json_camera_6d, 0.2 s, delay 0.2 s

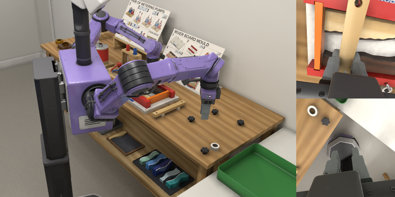R 219 60 1276, -4 86 51, -8 51 -86, 26. L 18 -87 1819, -4 86 51, -64 -41 65, 25. Base. Camera 958, 4 -86 -51
{"right": {"position": [0.219, 0.060, 1.276], "rotation": [0.996, 0.072, -0.046, -0.076, 0.506, -0.859], "gripper": 0.026}, "left": {"position": [0.018, -0.087, 1.819], "rotation": [-0.770, 0.297, -0.564, -0.637, -0.414, 0.650], "gripper": 0.025}, "base": [0.000, 0.000, 0.000]}

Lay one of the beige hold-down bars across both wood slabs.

{"right": {"position": [0.219, 0.060, 1.276], "rotation": [0.996, 0.072, -0.046, -0.076, 0.506, -0.859], "gripper": 0.026}, "left": {"position": [0.017, -0.068, 1.828], "rotation": [-0.770, 0.301, -0.562, -0.637, -0.415, 0.650], "gripper": 0.015}, "base": [0.000, 0.000, 0.000]}
